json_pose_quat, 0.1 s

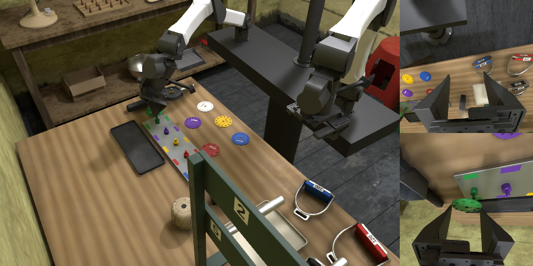R 597 -78 70, 53 -19 -83, 30 95 -2, 64. L 289 414 210, -4 -1 -100, 5 100 -2, 75. Camera 901 828 823, -35 -64 -68, -87 50 -3
{"right": {"position": [0.597, -0.078, 0.070], "rotation": [0.290, 0.142, 0.945, -0.057], "gripper": 0.064}, "left": {"position": [0.289, 0.414, 0.210], "rotation": [0.022, -0.023, -0.999, 0.007], "gripper": 0.075}}

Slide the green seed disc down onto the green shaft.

{"right": {"position": [0.598, -0.074, 0.068], "rotation": [0.295, 0.141, 0.943, -0.055], "gripper": 0.054}}
